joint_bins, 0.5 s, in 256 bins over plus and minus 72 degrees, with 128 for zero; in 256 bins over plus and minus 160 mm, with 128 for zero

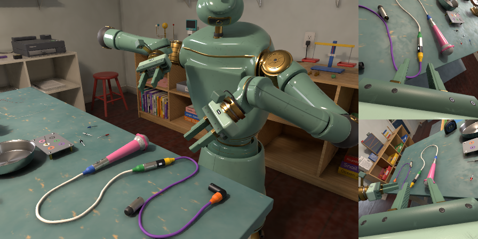R joints 130 38 -94 141 -165 82 86, 534 -24 175, 77 48 -41, 36 -87 -35, 40. L joints 63 59 -29 125 -129 78 2, 590 208 75, 55 -53 -65, -52 -82 23, 40. Torso joints 111. Camera 1084 609 412, -68 -62 -39, -67 74 0

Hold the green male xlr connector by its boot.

152 81 104 105 132 145 171 93 173 97 88 94 106 170 122 92 127
